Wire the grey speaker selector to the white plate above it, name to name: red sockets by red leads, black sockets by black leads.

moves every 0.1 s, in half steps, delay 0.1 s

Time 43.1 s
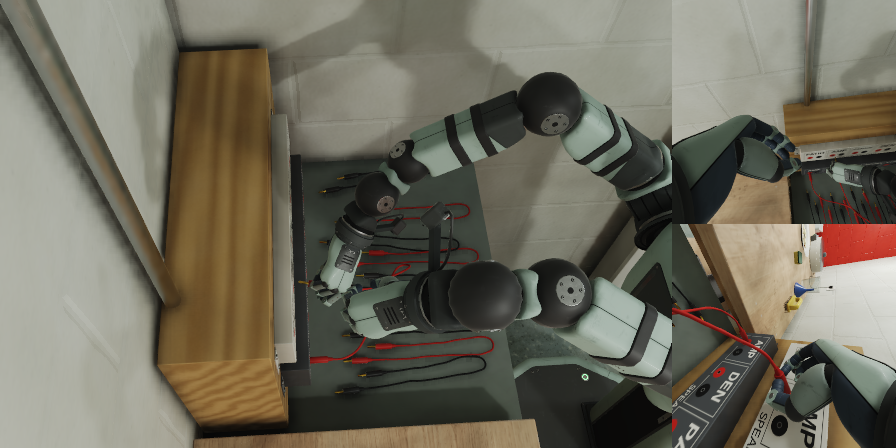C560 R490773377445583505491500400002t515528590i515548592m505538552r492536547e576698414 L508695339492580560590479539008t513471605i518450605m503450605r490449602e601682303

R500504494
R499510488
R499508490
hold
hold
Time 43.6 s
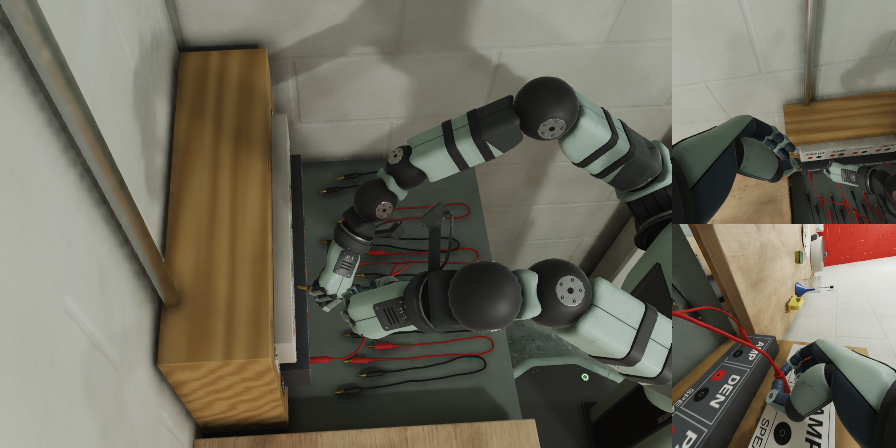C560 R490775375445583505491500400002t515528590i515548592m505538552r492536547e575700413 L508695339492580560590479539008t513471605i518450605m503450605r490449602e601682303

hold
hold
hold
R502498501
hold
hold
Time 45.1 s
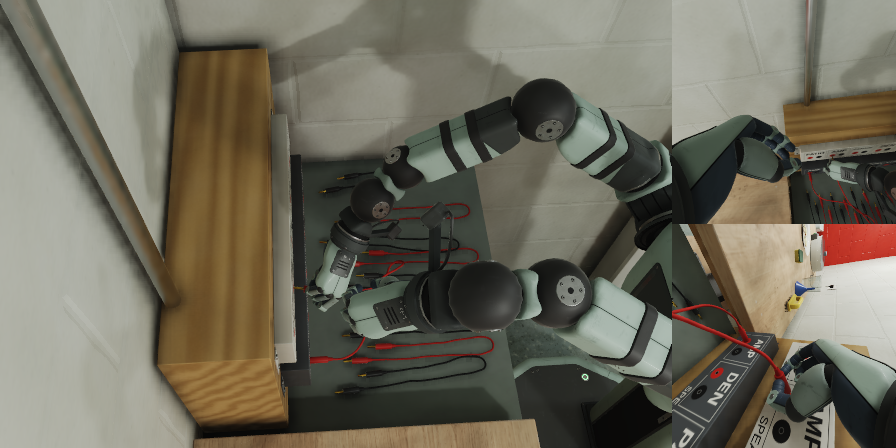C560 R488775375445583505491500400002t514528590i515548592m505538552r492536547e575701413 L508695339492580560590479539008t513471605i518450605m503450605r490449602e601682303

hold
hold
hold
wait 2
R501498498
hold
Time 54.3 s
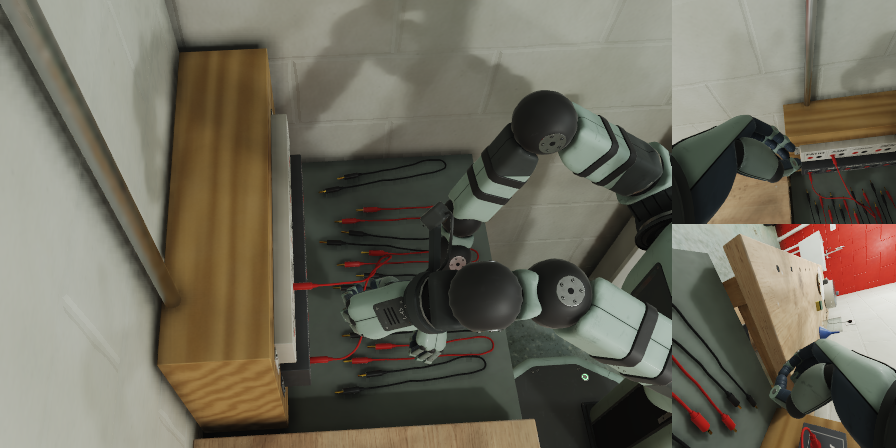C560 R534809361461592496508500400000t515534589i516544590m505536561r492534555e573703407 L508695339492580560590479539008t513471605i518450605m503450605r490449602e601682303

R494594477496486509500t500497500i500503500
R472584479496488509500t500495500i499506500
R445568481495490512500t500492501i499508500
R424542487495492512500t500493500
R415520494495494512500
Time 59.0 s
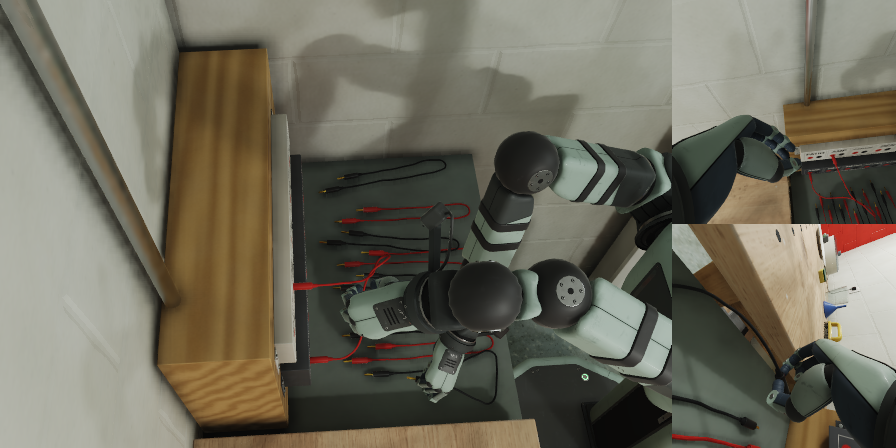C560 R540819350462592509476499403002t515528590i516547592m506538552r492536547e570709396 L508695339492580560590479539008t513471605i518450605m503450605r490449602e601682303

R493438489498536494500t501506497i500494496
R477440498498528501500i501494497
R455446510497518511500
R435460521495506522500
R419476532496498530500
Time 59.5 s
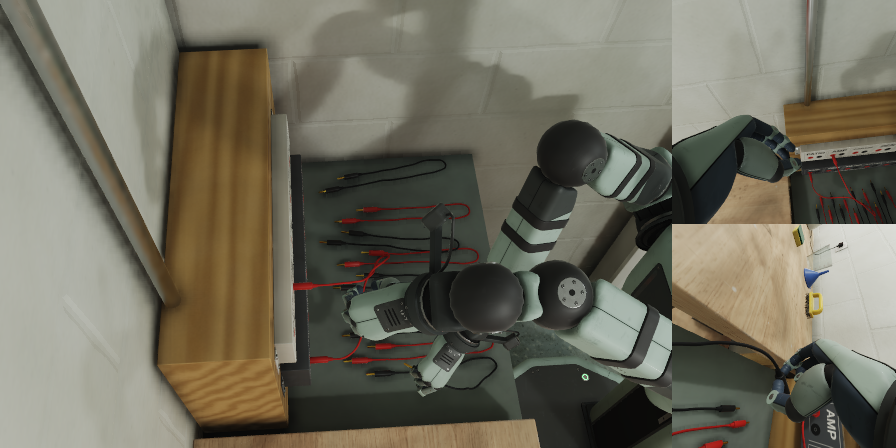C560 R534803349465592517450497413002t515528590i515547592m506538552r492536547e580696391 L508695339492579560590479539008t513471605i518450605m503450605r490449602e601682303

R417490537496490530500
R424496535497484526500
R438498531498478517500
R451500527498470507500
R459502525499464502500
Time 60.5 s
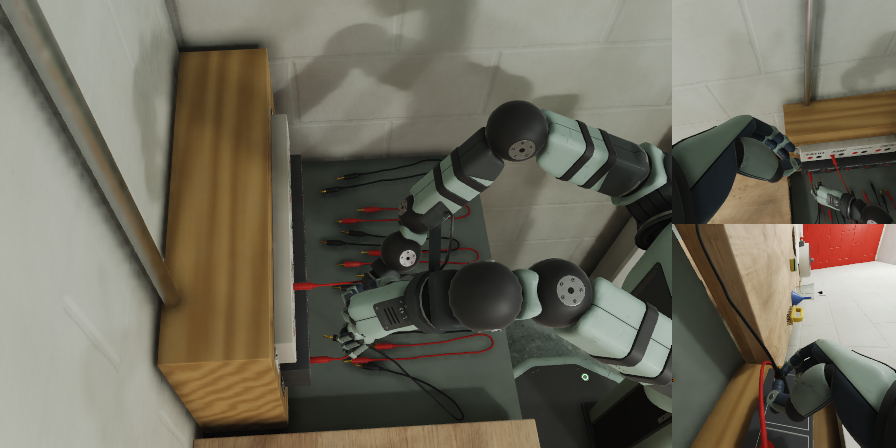C560 R500802363443582490494483402002t515528590i515547592m506538552r492536547e567714413 L508695339492580560590479539008t513471605i518450605m503450605r490449602e601682303

R492518502500490500500t501507497i501493496
R498506499t501506497i500494496
hold
hold
hold
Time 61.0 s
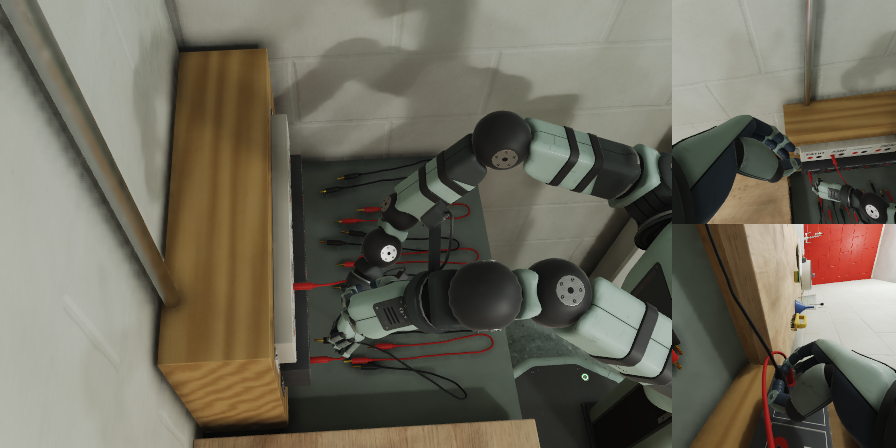C560 R497806364445582485502483401002t515528590i516547592m506538552r492536547e564720414 L508695339492580560590479539008t513471605i518450605m503450605r490449602e601682303

hold
hold
hold
hold
hold
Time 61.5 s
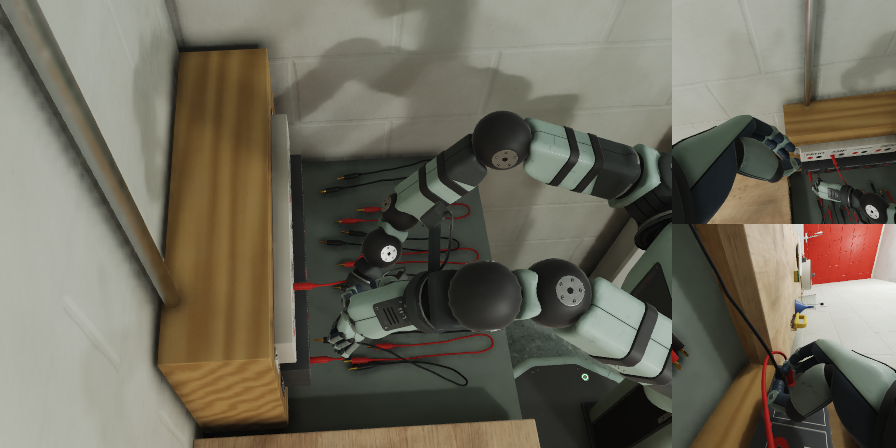C560 R497806364445582485502483401002t515528590i516547592m506538552r492536547e564720414 L508695339492580560590479539008t513471605i518450605m503450605r490449602e601682303

hold
hold
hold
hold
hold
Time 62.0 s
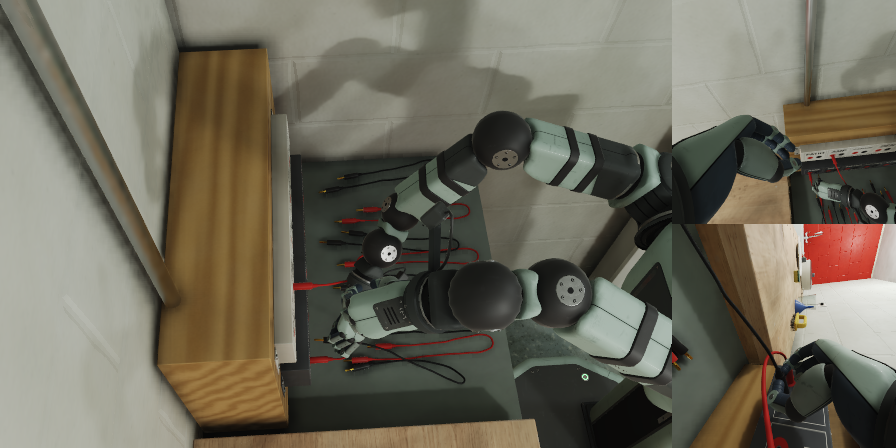C560 R497806364445582485502483401002t515528590i516547592m506538552r492536547e564720414 L508695339492580560590479539008t513471605i518450605m503450605r490449602e601682303

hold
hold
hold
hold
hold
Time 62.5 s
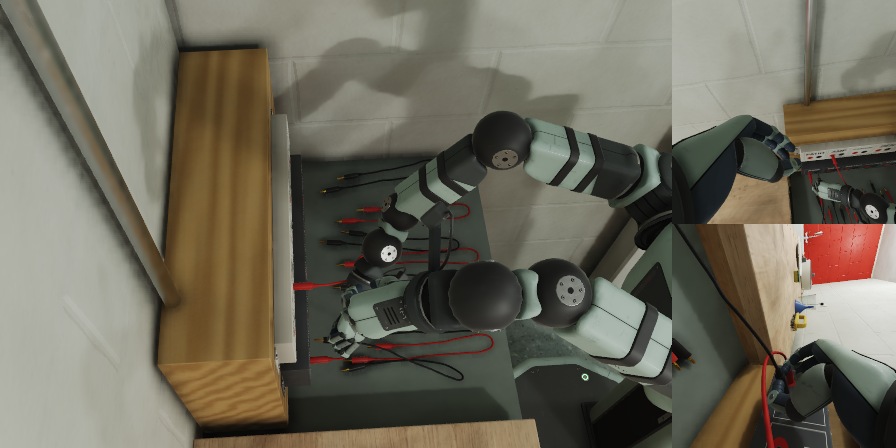C560 R497806364445582485502483401002t515528590i516547592m506538552r492536547e564720414 L508695339492580560590479539008t513471605i518450605m503450605r490449602e601682303

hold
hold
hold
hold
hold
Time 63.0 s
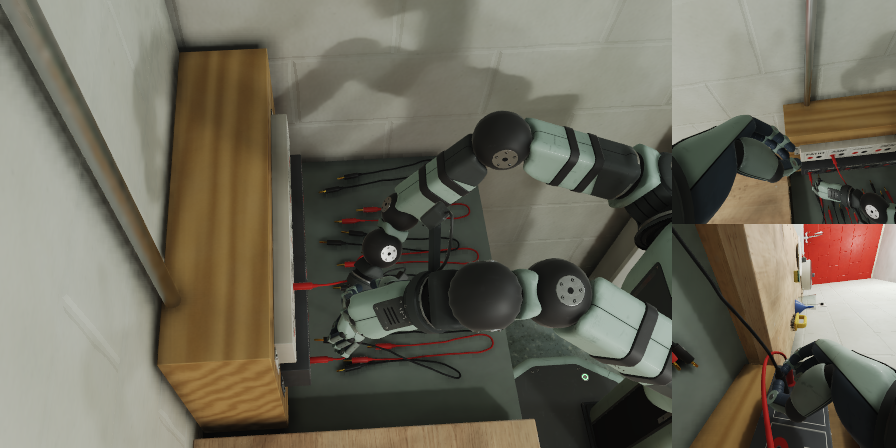C560 R497806364445582485502483401002t515528590i516547592m506538552r492536547e564720414 L508695339492580560590479539008t513471605i518450605m503450605r490449602e601682303

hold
R501500498
R498500494
R494500493
R492500494
R493498496
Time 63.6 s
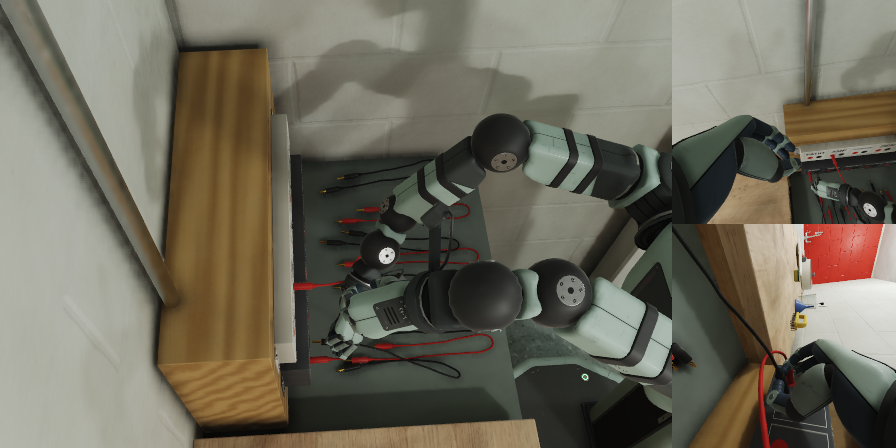C560 R496807363445582485502483401002t515528590i516547592m506538552r492536547e564721414 L508695339492580560590479539008t513471605i518450605m503450605r490449602e601682303

R491498498
hold
R500498500
hold
hold
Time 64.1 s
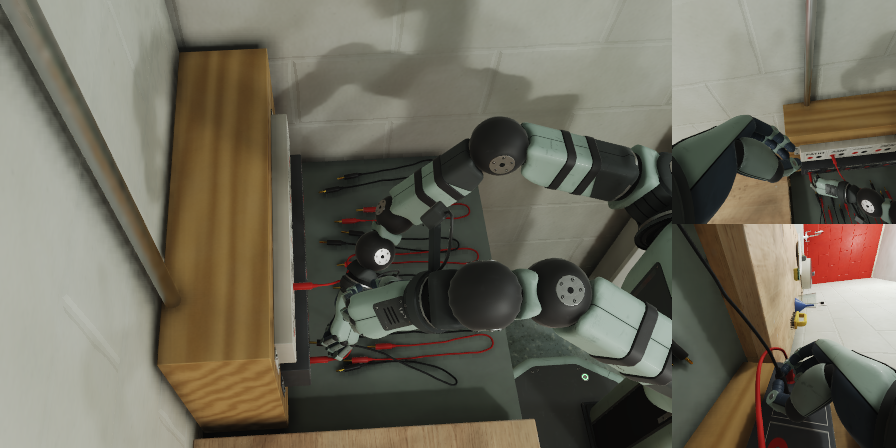C560 R494806363445582485502483402002t515528590i516547592m506538552r492536547e563723413 L508695339492580560590479539008t513471605i518450605m503450605r490449602e601682303

hold
hold
hold
R502498501
hold
hold
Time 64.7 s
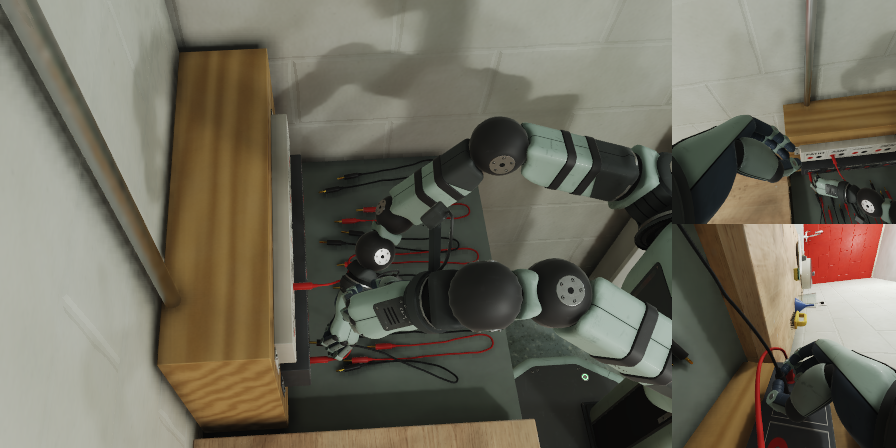C560 R494806363444582485502483401002t515528590i516547592m506538552r492536547e563723413 L508695339492580560590479539008t513471605i518450605m503450605r490449602e601682303

R498496501
R495494503
R492494502
R490498501t501508497i501493497
R490498501t501509496i501491495
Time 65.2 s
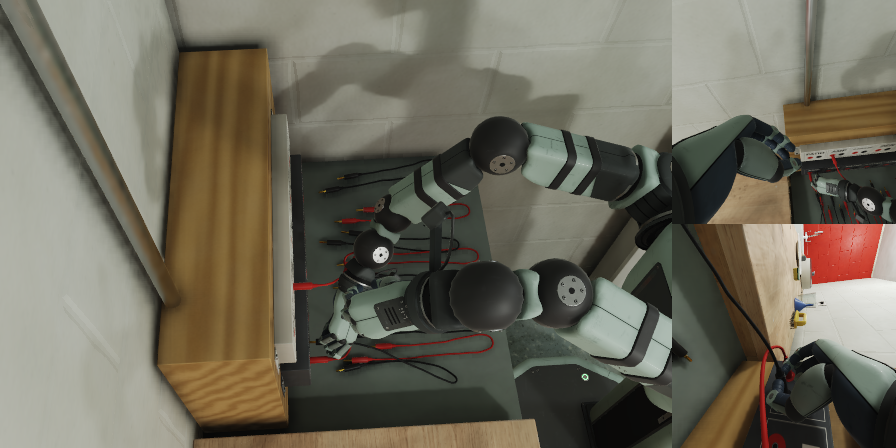C560 R493806364445582485502483401002t515528590i516548592m506538552r492536547e563723414 L508695339492579560590479539008t513471605i518450605m503450605r490449602e601682303

R492498500t501510495i502490494
Rt501511495i502488493
Rt500509496i500490494
Rt499503499i496497498
Rt500499500i498501500
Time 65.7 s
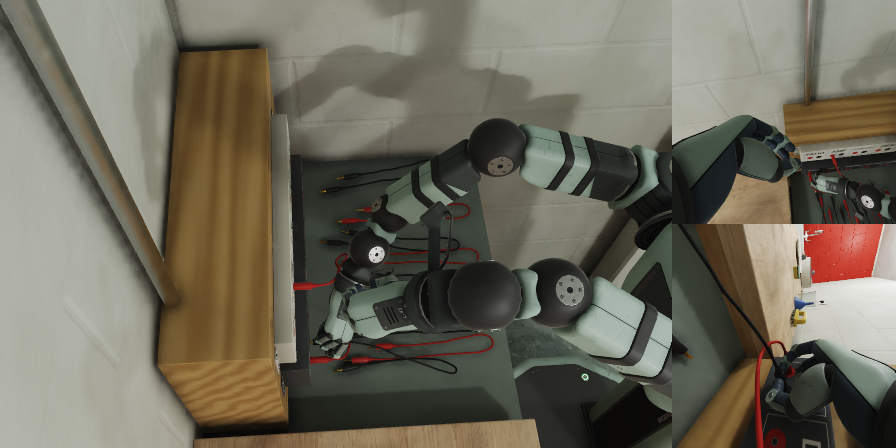C560 R491806364445582485502483401002t516528590i518547592m506538552r492536547e563724413 L508695339492580560590479539008t513471605i518450605m503450605r490449602e601682303

Ri499501500
Rt500499500i499502500
Rt500499500
Rt500497500i500503500
Rt499494500i499507499m500499503r500499502
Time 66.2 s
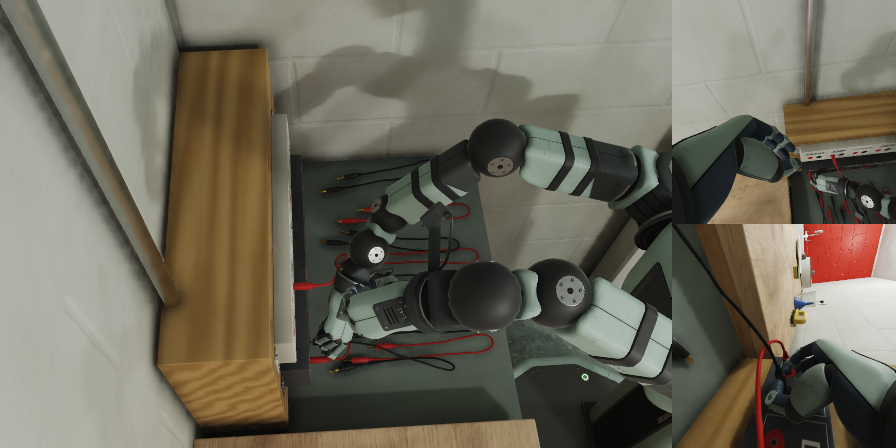C560 R491806364444582485502483401005t516526590i515550592m506538552r492536547e563724413 L508695339492580560590479539008t513471605i518450605m503450605r490449602e601682303

Rt499496501i499508500m500499505r500499504
Rt499499501i499508500r500499504
Rt500502500m500500505r500499505
R503500497t500502500m500500505r500499504
R506500498r500499503
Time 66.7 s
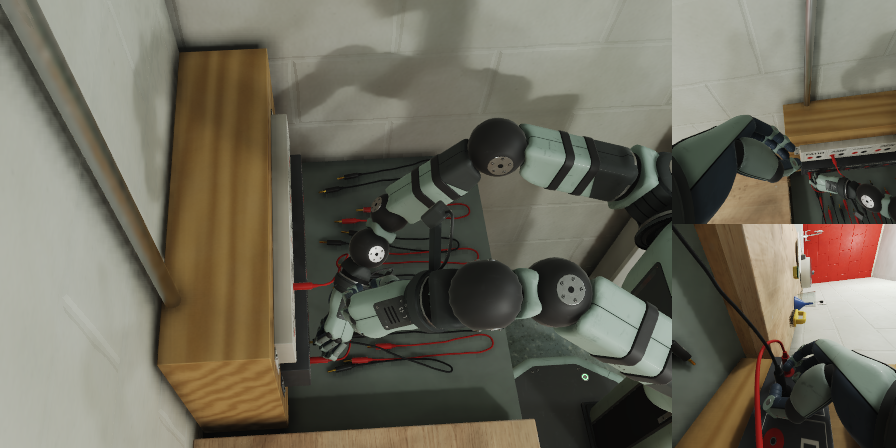C560 R491806364444582485502483402012t515522591i514558591m506537558r492535552e563724413 L508695339492580560590479539008t513471605i518450605m503450605r490449602e601682303

R511500501i500500501m500500503r500499502
R518498504t500501500
R524498504t500502500i500496500r500500501
R526496503t500500499i500498499
R517496502t500505498i501494498m500500498r500500499
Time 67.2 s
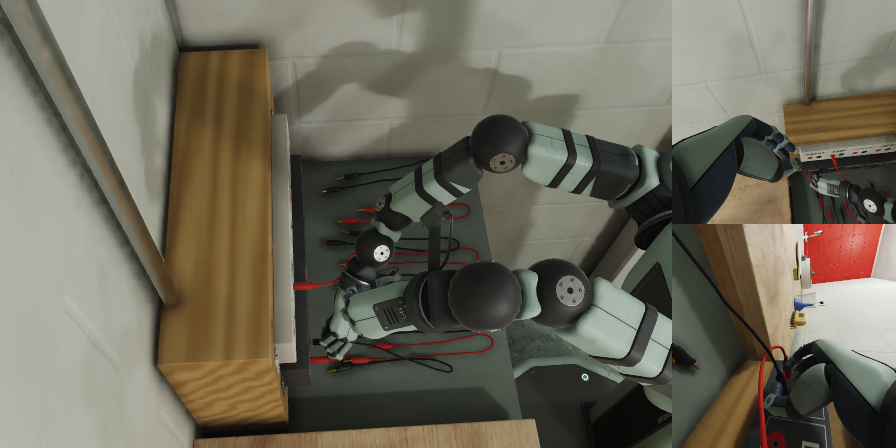C560 R494806364445582485502483401011t515524591i514558592m506537562r492533555e563722414 L508695339492580560590479539008t513471605i518450605m503450605r490449602e601682303

Rt500501500i501498500m500499500r500501500
Rt500502499i501496499m500499500r500500499
Rt500497501i500500501m500500501r500500501
Rt500500499i500498500
Rt501506498i501494498m500500498r500500498
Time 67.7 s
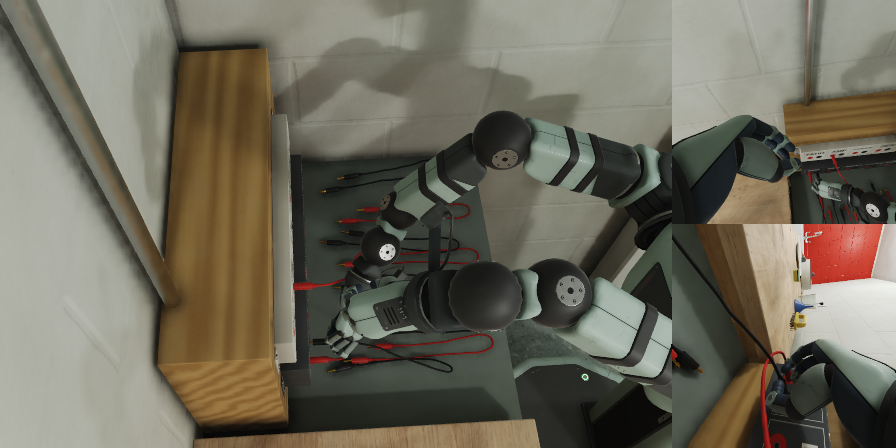C560 R496806365445582485502483401006t515526589i515553591m506536562r492534555e564720414 L508695339492580560590479539008t513471605i518450605m503450605r490449602e601682303

R504498499t500500501i500501501m499500500r499500500
Rt500499502i500500501m500500501r500500501
Rt499501502i499498502r500500501
R502500499t500503500i500495500
Rt500505500i501495500
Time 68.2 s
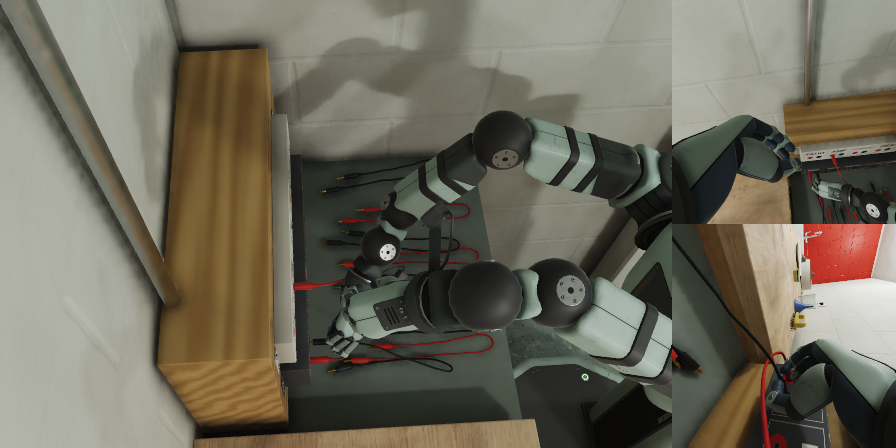C560 R496806365445582485502483401004t515527591i515551592m505536562r491534556e564720414 L508695339492580560590479539008t513471605i518450605m503450605r490449602e601682303

Rt500504500i501495500
Rt500503500i501495500
Rt500501500i499500500
Rt501508495i502491494m500500499r500500499
R502500499t502517488i503484486m500500497r500500497
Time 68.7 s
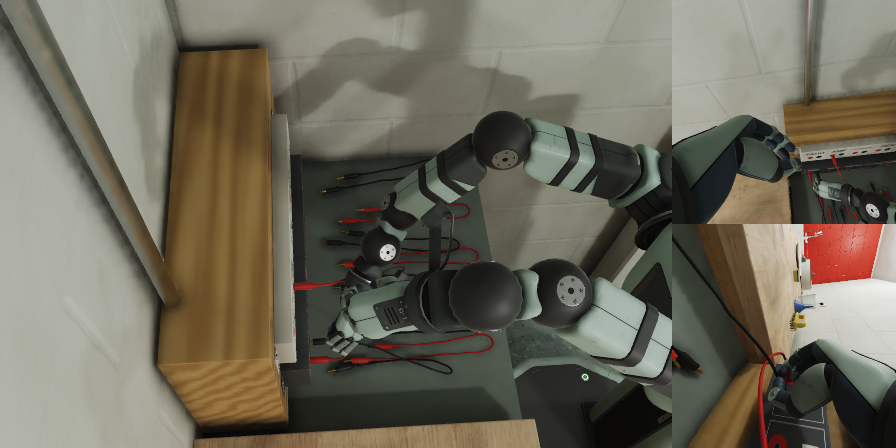C560 R496806365444582485502483401000t515531591i516546593m506537563r491534555e564720414 L508695339492580560590479539008t513471605i518450605m503450605r490449602e601682303

Rt504523482i505477480
Ri502478481m500500497
Ri504477480m500500497r500500498
R498496499t506523482r500500498
R495496497t506524482i505476479m500500497r500500498
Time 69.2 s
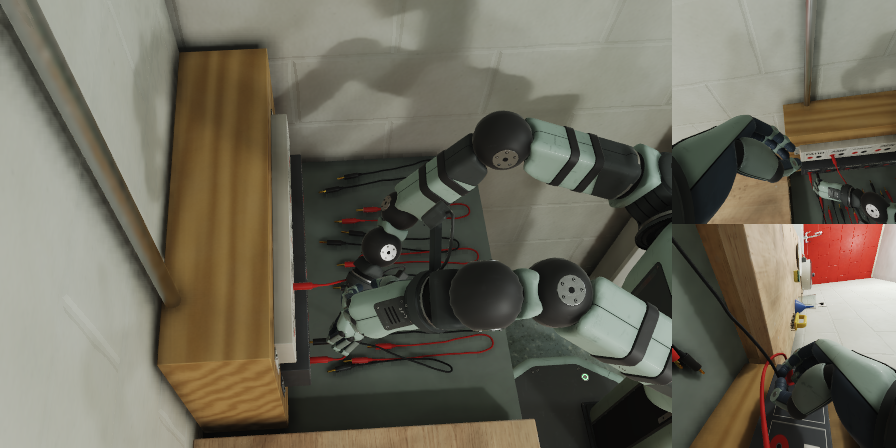C560 R497806365445582485502483401000t513532591i516546593m506537559r491534552e564721414 L508695339492580560590479539008t513471605i518450605m503450605r490449602e601682303

R491496496
R485494498m500500497r500500498
R479494499
R473496499m500500498r500501498
R473496499m500501498
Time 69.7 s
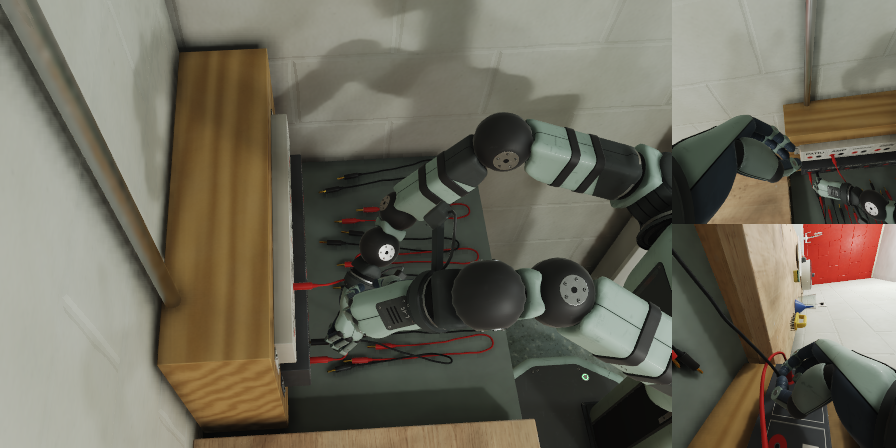C560 R495806365445582485502483401000t513534589i516543592m506537555r491534549e563722414 L509695339492579560590480539008t513471605i518450605m503450605r490449602e601682303

R473494499r500501499
Rr500501499
hold
R475494498r500501499
hold
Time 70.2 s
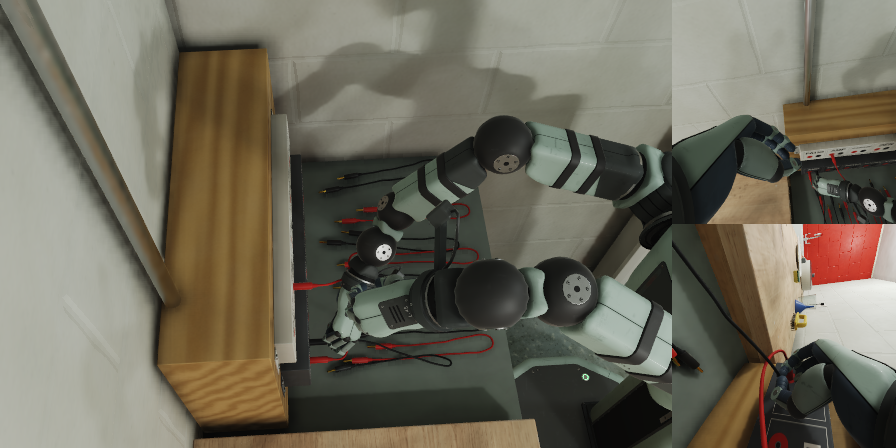C560 R495806365446583484503483402000t513534589i517543591m506538553r491536547e563723414 L509695339492580560590480539008t513471605i518450605m503450605r490449602e601682304

hold
R487496499t506522484i505479481
R498498499t504516490i503486488m500500502r500499502
R501500498t502501498i500500497m500500505r500499504
R501498498t501491502i498511500m500498507r500497506
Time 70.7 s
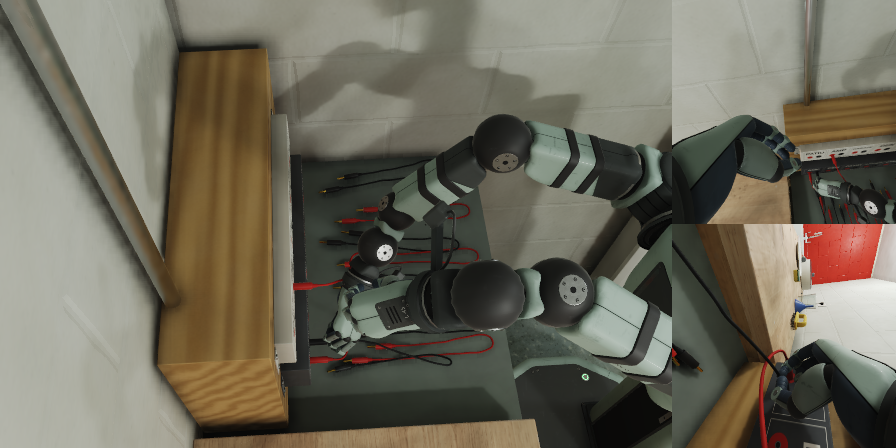C560 R495806365445582485502483401000t513534589i516543591m506538553r491536547e563722414 L508695339492580560590479539008t513471605i518450605m503450605r490449602e601682304

R503492497t502489503i498513501m500499507r500499507
R508488500t501488503i498513501m500500502
R521482501t500495500i499505500m500501503
R536478503502500499500t500503499i500497500r500500501e513470511
R558484507507498494500t500505499
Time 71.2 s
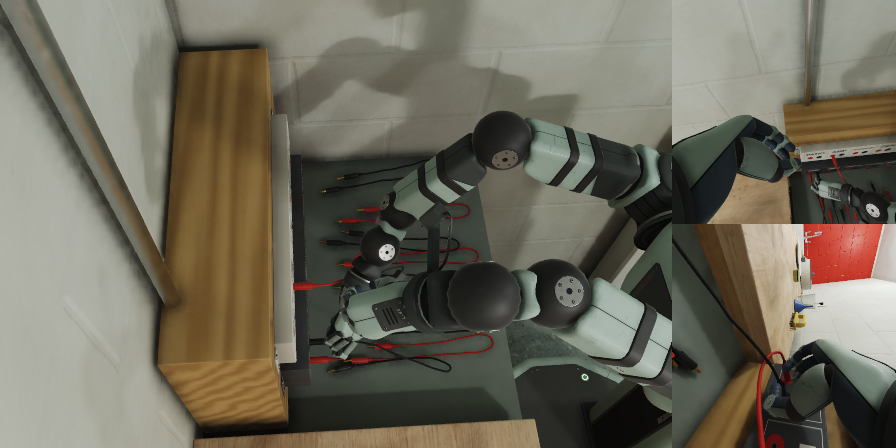C560 R497804364445582485502483401012t514522591i514557591m506537560r491534555e564719414 L508695339492580560590479539008t513471605i518450605m503450605r490449602e601682303

R581496509511494487500i500495501
R596504510514492482500t500503500i500495500
R601510513515494479500i501495500
R599518513517494479500
R592532511516492483500t500502500
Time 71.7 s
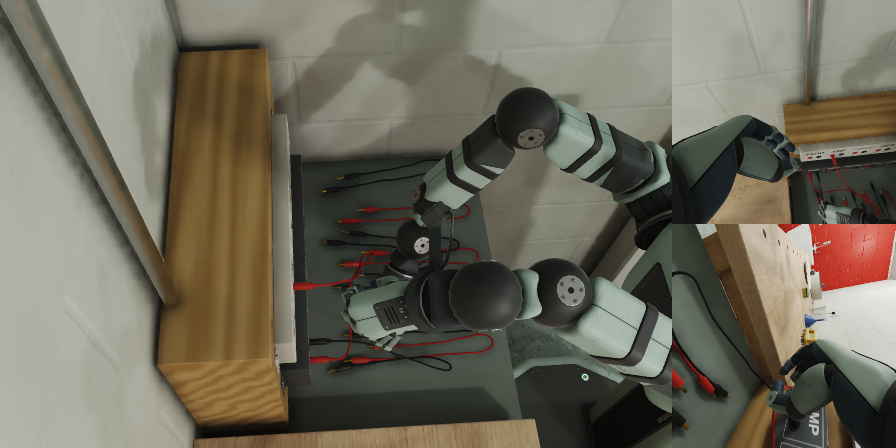C560 R519804368456589491504492400003t514528591i515550592m506537562r491534556e571706414 L508695339492580560590479539008t513471605i518450605m503450605r490449602e601682303

R568560513509488494500t500503500i500499500
R539584513502484506500t500501500
R511598510497482511500t501504497i501495497m500500499r500500499
R489600505495482514500t501506496i501492496m500500498r500500498
R459582494495486514500t501503498i501497498
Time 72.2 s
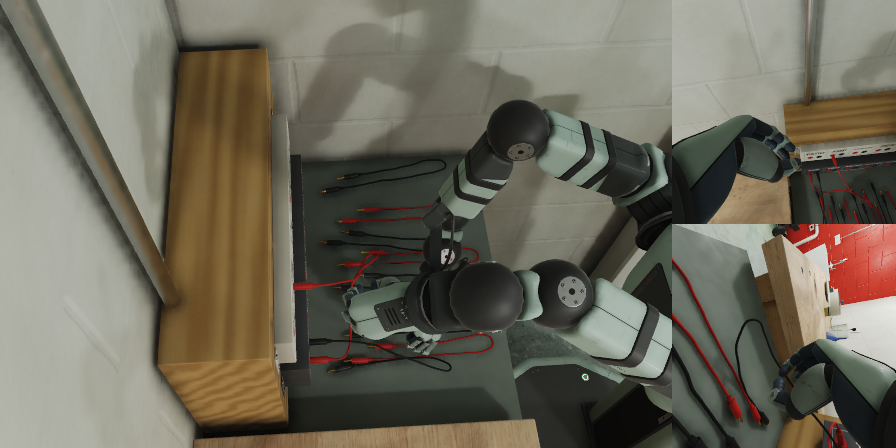C560 R534822371459591492517499401000t515531590i516546591m506537562r491534556e566715413 L508695339492579560590479539008t513471605i518450605m503450605r490449602e601682303

R432558485495490512500t500495501i499507501m500499500r500499500
R418532478495492512500t499491503i498512502m499500501r500500501
R415512475495494512500t499491502m499500502
R422504477494496510500i499506501
R436502484496496507500
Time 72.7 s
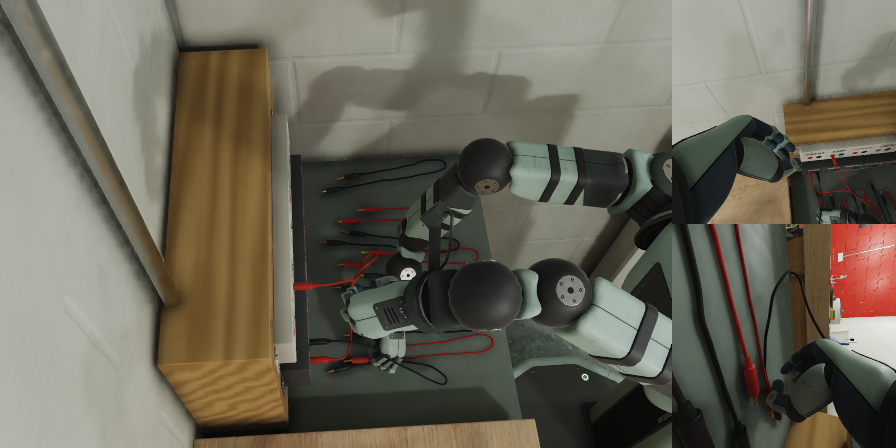C560 R515837367450585483527497404006t515526590i515553591m505537562r491534555e560737412 L508695339492580560590479539008t513471605i518450605m503450605r490449602e601682303

R451500488498498507500
R466500490497498505500
R484500496
R498498499
R502496499
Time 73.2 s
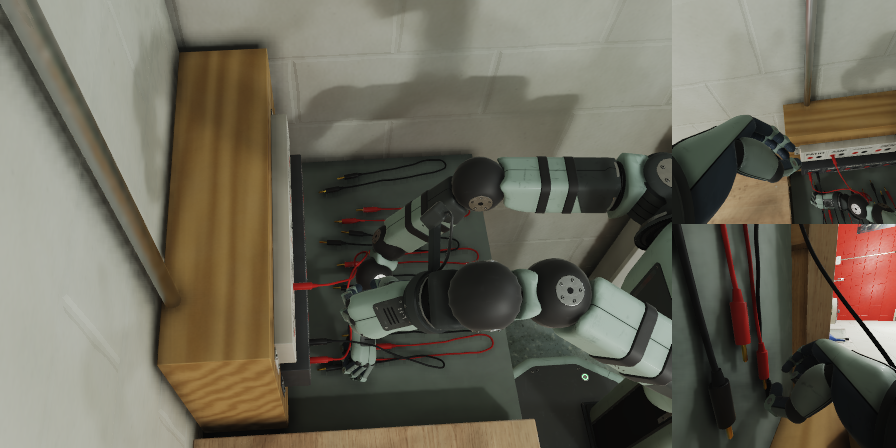C560 R502838363447582479530495405010t514523590i515555591m505537563r491534555e559747411 L508695339492580560590479539008t513471605i518450605m503450605r490449602e601682303

hold
hold
hold
hold
hold
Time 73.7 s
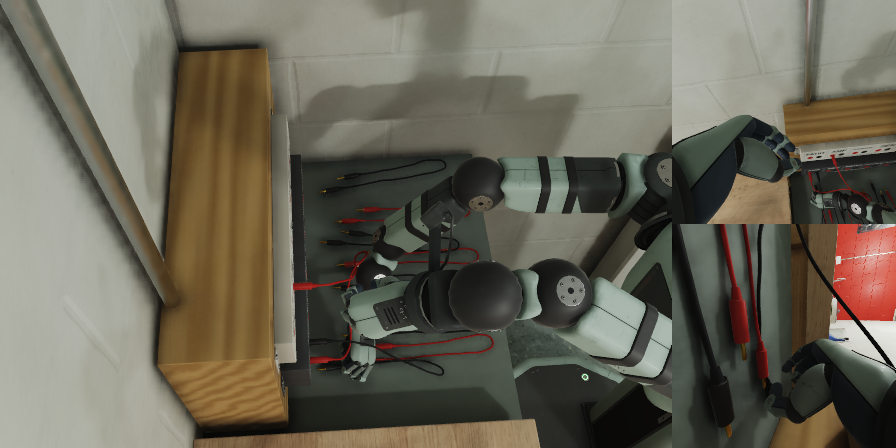C560 R502838363447582479530495405010t514523590i515555591m505537563r491534555e559747411 L508695339492580560590479539008t513471605i518450605m503450605r490449602e601682303

hold
R494494500500512500500
R484490500500522500500
R481494499500520500500
R485504500499516498500
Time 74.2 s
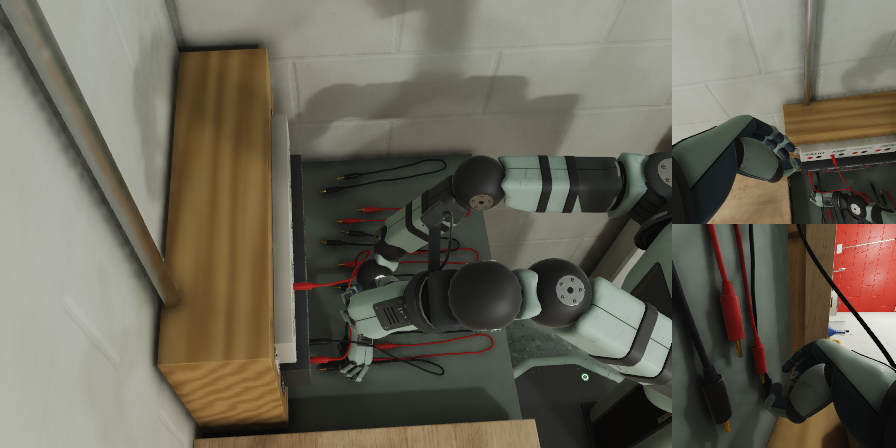C560 R500837364445582484522495403010t514523590i515555591m505537563r491534555e559745411 L508695339492580560590479539008t513471605i518450605m503450605r490449602e601682303

R492504500499510498500
hold
hold
hold
hold
R501508498
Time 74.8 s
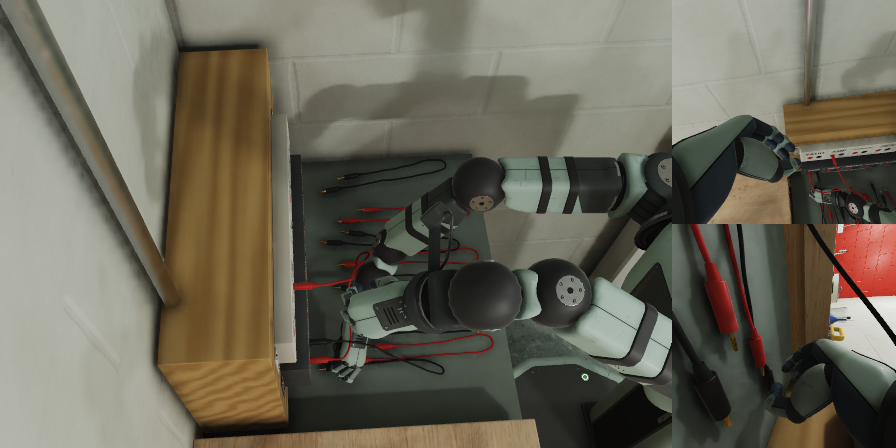C560 R498837364445583488514495401010t514523590i515555591m505537563r491534555e559746411 L508695339492580560590479539008t513471605i518450605m503450605r490449602e601682303

R499518498
R500520500
R502516499t500502500i500498500
R502508499t500505500i500495500
R502502499
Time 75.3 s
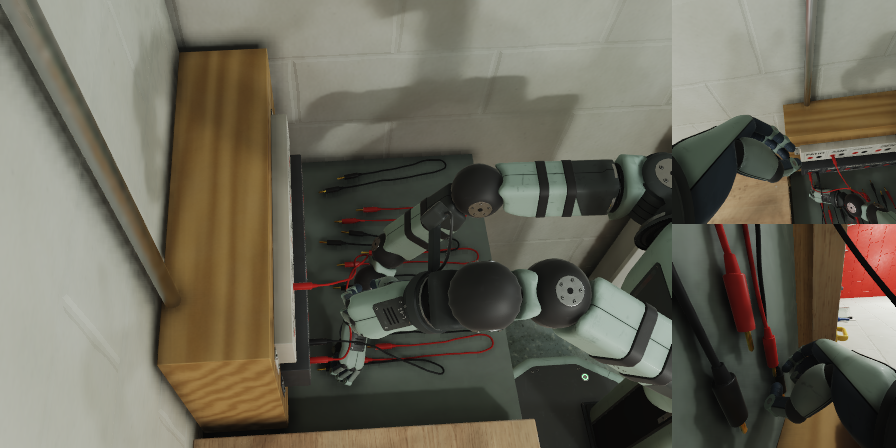C560 R497842364445583488514495401009t514524590i515555592m505537563r491534555e559750410 L508695339492580560590479539008t513471605i518450605m503450605r490449602e601682303

R502502499i501495500
Ri501495500
Ri501495500
Rt501498499i500498499
R502504501t501503498i500496497m500500498r500500498
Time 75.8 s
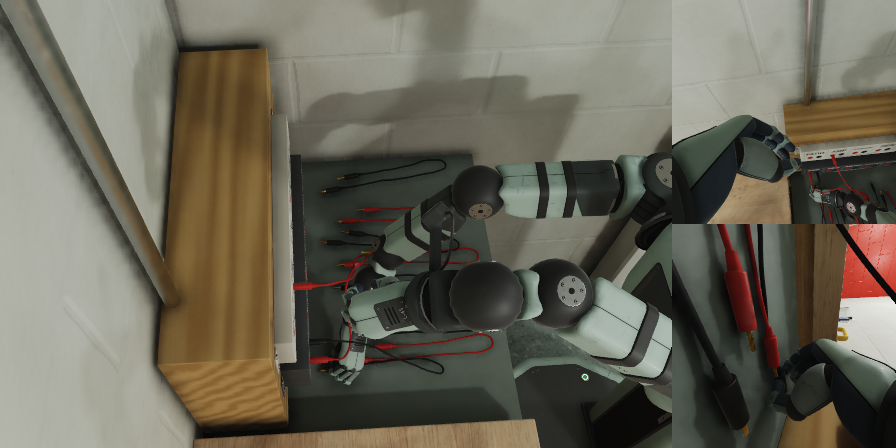C560 R497842364445583487514494401003t514528591i515549592m505537563r491534555e559751410 L508695339492579560590479539008t513471605i518450605m503450605r490449602e601682303

Rt501507496i501493495m500500497
Rr500500498
Rt502508497i502492497m500500497r500500498
Rr500500498
R506498500t502510496i502490495m500500497r500500498
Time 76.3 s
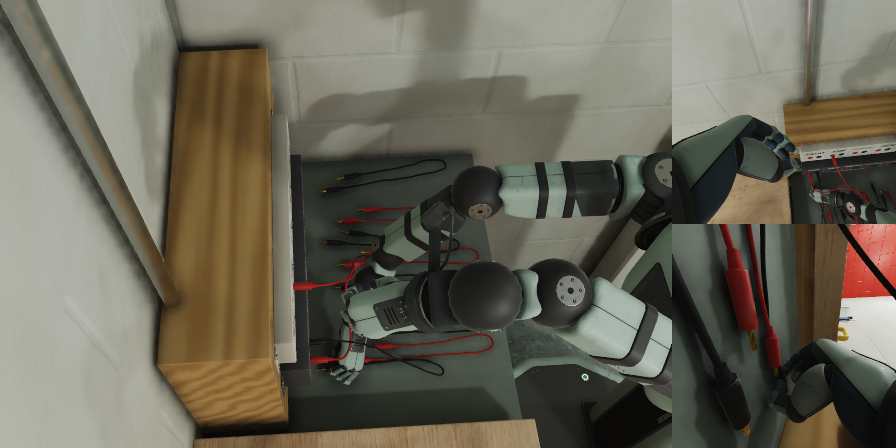C560 R497842364445583487514494401002t514528589i516549591m505537559r491534553e559751410 L508695339492580560590479539008t513471605i518450605m503450605r490449602e601682303

R513486503t501512495i501489494r500500498
R524470504t501512494i500489493m501500497r500500498
R550464509501500498500t501509496i499491495r500500498e502438514
R579470516504500493500t502505498i499494497m500500498r500501498
R594476520504500491500m500500498r500501498
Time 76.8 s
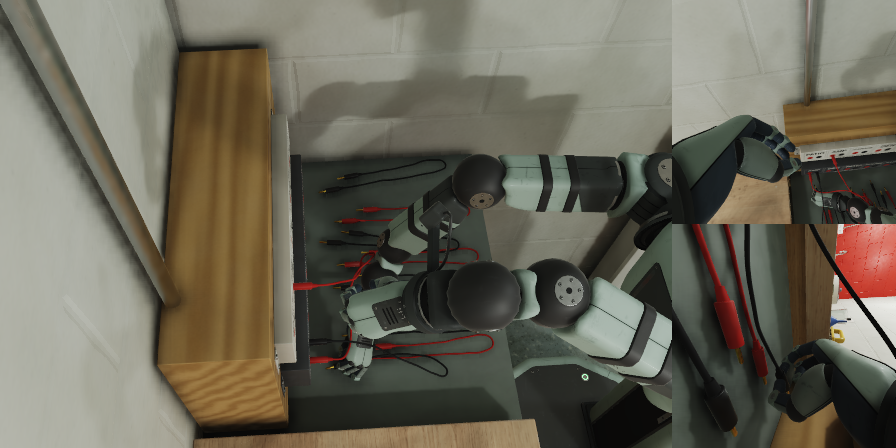C560 R503837365446583488514495401001t513529589i517548592m506537555r492534550e559742412 L508695339492579560590479539008t513471605i518450605m503450605r490449602e601682303

R601480523505502488500t502507497i502492496
R603480522505502488500t501509496i502491495m500501498r500501499
R599474521505502488500t501510495i502490494r500501499
R582450520503502487500t501512494i501488493
R560424517503502489500t502513493i501487492
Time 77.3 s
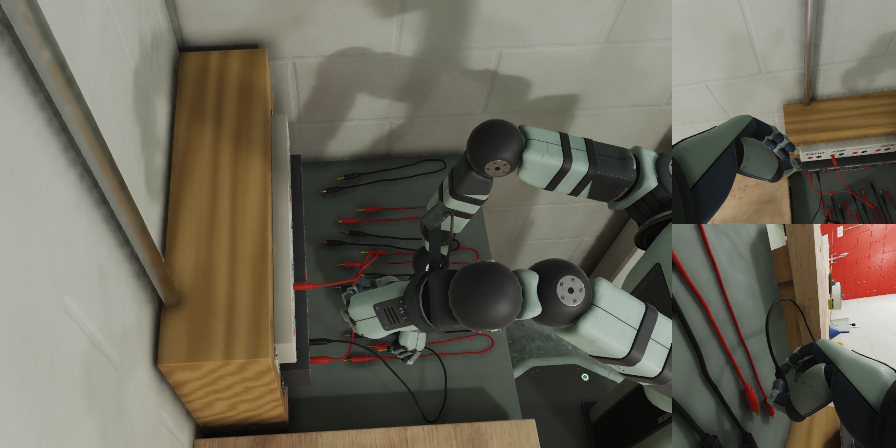C560 R530831371454589493512498401001t514529590i517548592m505538553r491536547e563724414 L508695339492580560590479539008t513471605i518450605m503450605r490449602e601682303

R536406511503502489500t502512494
R515398509503502489500t503512494
R500394506504504491500
R493392506504504491500t503508496i500491494
R488394507t503505498i500494496
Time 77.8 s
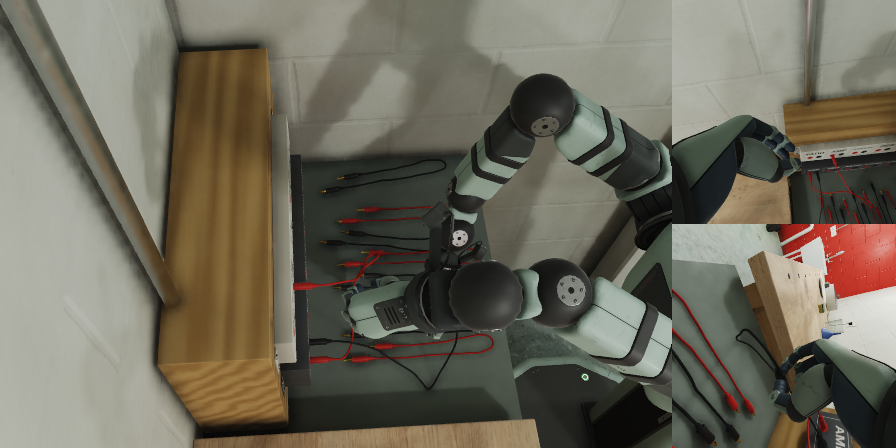C560 R538806375463593496509500400001t513529590i517548592m505538552r491536547e577699415 L508695339492580560590479539008t513471605i518450605m503450605r490449602e601682303

R480396510501502498500i501494497
R470400512
R462404514500502500500
R446414516497502503500
R430430519492500508500
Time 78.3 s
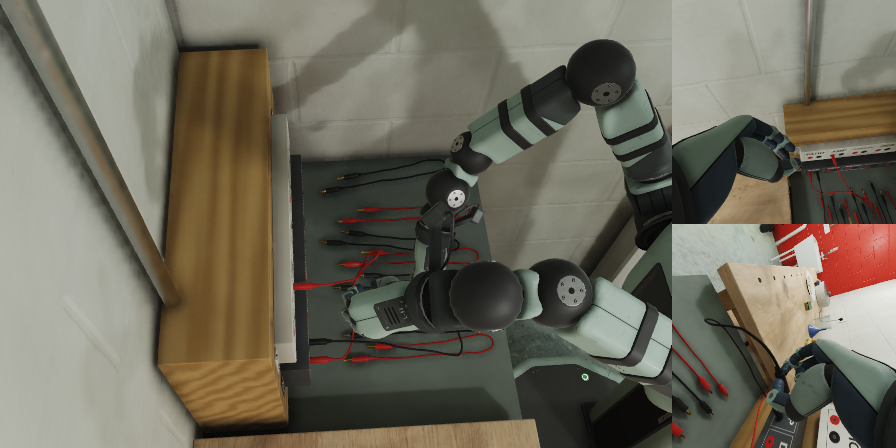C560 R531777378465594498506501400002t515528590i516548592m505538552r491536547e592685417 L508695339492580560590479539008t513471605i518450605m503450605r490449602e601682303

R415460523486500518500
R405486525480502526500i501493496
R405502523478502527500t501508497i501492496
R410510520481502524500t500506497i500494496
R426518511489502513500t500508497i501492496
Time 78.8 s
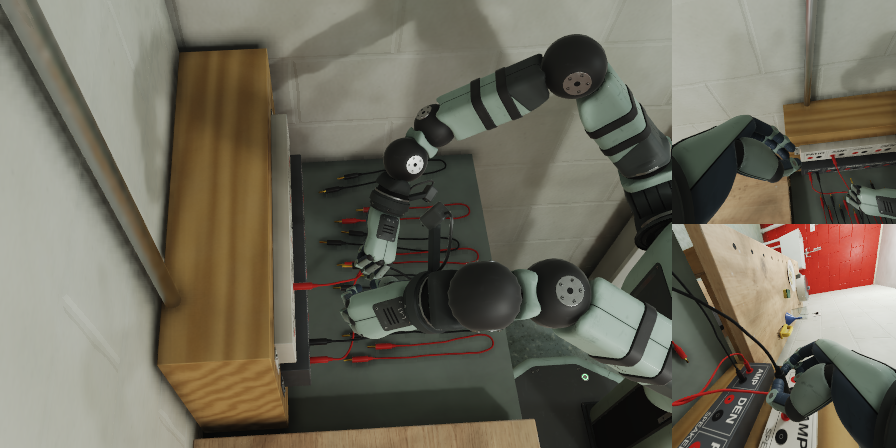C560 R506768384450586486506487401002t515528590i516548592m505538552r491536547e584694427 L508695339492580560590479539008t513471605i518450605m503450605r490449602e601682303

R443524503t501509496i502491495
R460522496t501510495i502490494
R474518497t501512495i502489493
R489510497t501510495
R499502498t501506497i501494496
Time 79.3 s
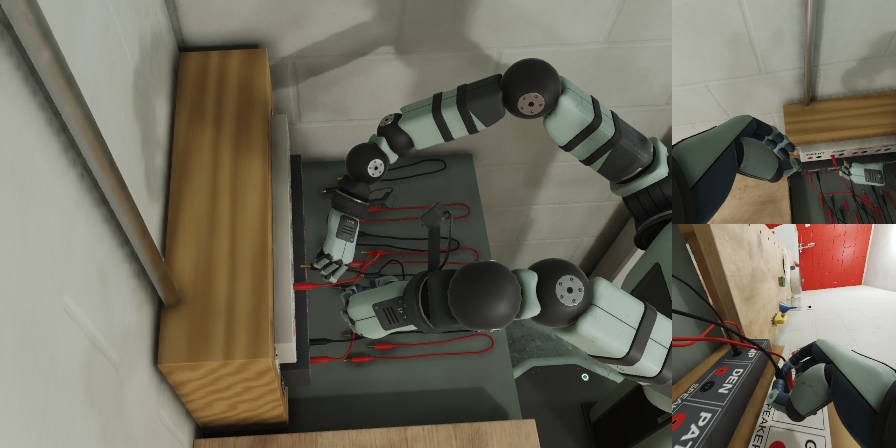C560 R491774385446582482507483402002t515528590i516548592m505538552r491536547e573708428 L508695339492580560590479539008t513471605i518450605m503450605r490449602e601682303

R504498499501500502500t501505498i501494497
hold
hold
hold
hold
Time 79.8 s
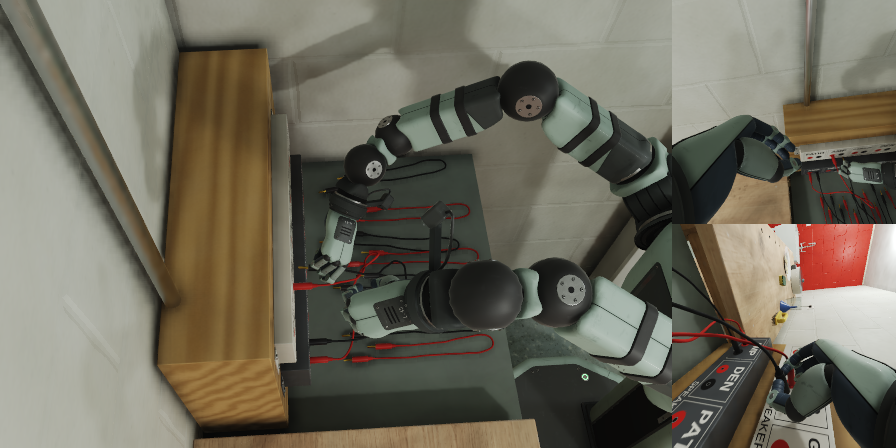C560 R490774385445582482507483402002t515528590i516548592m505538552r491536547e573708428 L508695339492580560590479539008t513471605i518450605m503450605r490449602e601682303

hold
R503498497
hold
hold
hold
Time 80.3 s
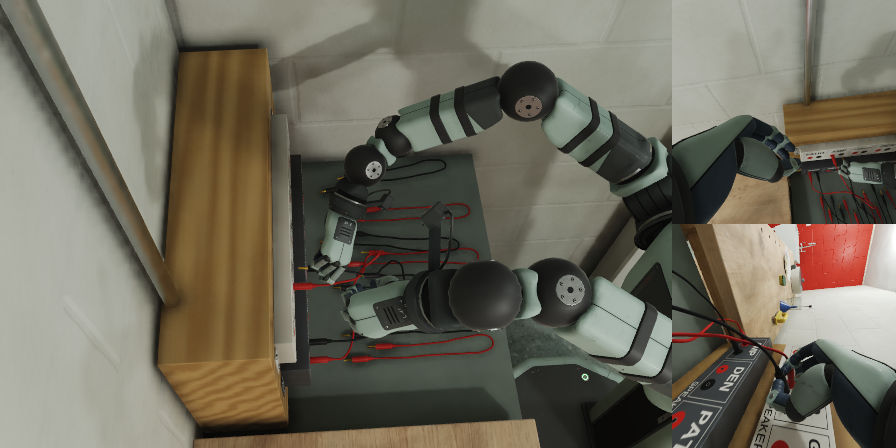C560 R490774385445582482507483402002t515528590i516548592m505538552r491536547e573708428 L508695339492580560590479539008t513471605i518450605m503450605r490449602e601682303

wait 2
R501498498
R498500499
R493502498
R491500498
R491498498
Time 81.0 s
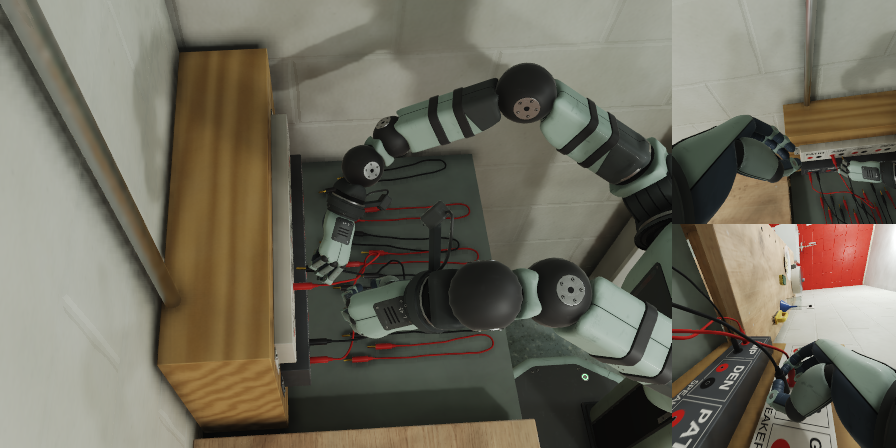C560 R489775385445582482507483402002t515528590i516548592m505538552r491536547e572710428 L508695339492580560590479539008t513471605i518450605m503450605r490449602e601682303

R493498498
hold
R501498498
hold
hold
